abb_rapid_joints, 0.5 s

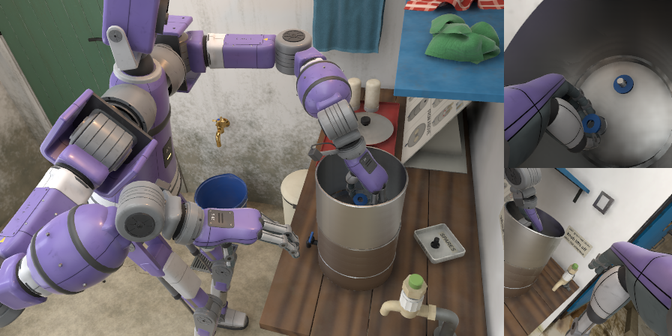R joints 147 108 -113 136 -98 57 -167, 379 -321 350, 29 10 -95, 90 30 31, 96, tips 15 -12 123, 21 106 124, 4 106 125, -13 107 122. L joints 101 16 -93 83 64 -71 42, 538 -20 190, -13 21 -97, -87 44 21, 27, tips 15 -26 124, 24 -69 126, 6 -68 125, -10 -42 58. Torso joints 504. Base. Camera 538 -721 921, -26 70 -66, 96 25 -12
T_ROB_R: MoveAbsJ [147.1,108.4,-112.8,135.7,-97.9,56.8,-166.7], vmax, fine, tool0;
T_ROB_R: g_MoveTo 96.0;
T_ROB_R: Set_thumb [14.9,-12.0,123.1];
T_ROB_R: Set_index [21.1,105.7,124.2];
T_ROB_R: Set_middle [4.0,106.3,125.3];
T_ROB_R: Set_ring [-12.5,106.7,121.6];
T_ROB_L: MoveAbsJ [101.1,16.1,-93.5,82.9,64.4,-70.5,42.0], vmax, fine, tool0;
T_ROB_L: g_MoveTo 27.4;
T_ROB_L: Set_thumb [15.0,-25.9,124.2];
T_ROB_L: Set_index [23.7,-68.7,125.9];
T_ROB_L: Set_middle [6.2,-68.1,125.0];
T_ROB_L: Set_ring [-10.2,-42.0,57.9];
Set_torso [503.6];
Set_base [0.0,0.0,0.0];

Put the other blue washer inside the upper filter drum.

T_ROB_L: MoveAbsJ [99.9,15.9,-93.9,82.3,63.3,-69.6,42.2], vmax, fine, tool0;
T_ROB_L: g_MoveTo 24.9;
T_ROB_L: Set_thumb [14.9,-26.4,124.2];
T_ROB_L: Set_index [23.8,-68.1,125.9];
T_ROB_L: Set_ring [-10.2,-41.2,58.5];
Set_base [-0.2,0.0,0.0];
